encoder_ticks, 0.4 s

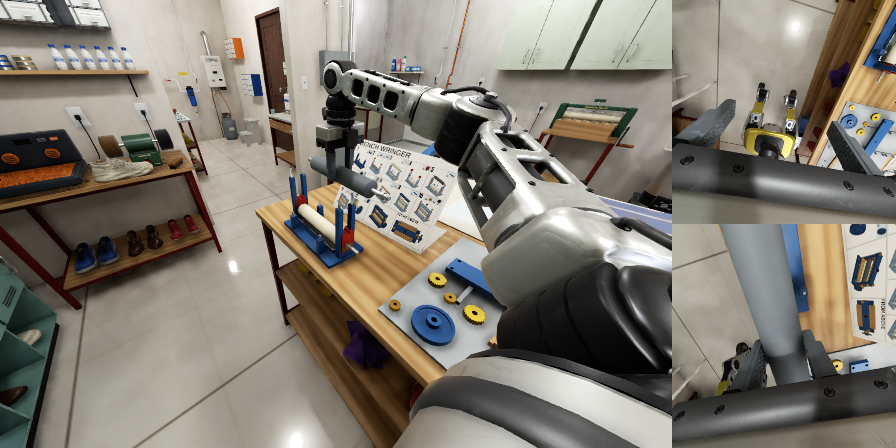R joints 108 50 -97 56 96 -102 9, 529 -424 271, 0 0 -100, -5 -100 0, 43. L joints 151 -5 -127 42 -22 114 -139, 404 15 531, 0 0 -100, 0 -100 0, 110. Torso joints 462. Base. Head -40 34. Camera 108 -57 493, 63 -53 -56, -64 -77 0
3280,2615,942,2690,3144,884,2155,43,3762,1986,601,2524,1799,3342,467,110,462,0,0,2048,1593,2439

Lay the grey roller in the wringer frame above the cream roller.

3281,2612,942,2688,3144,881,2155,35,3761,1987,601,2525,1799,3341,466,110,462,47,0,2049,1594,2439
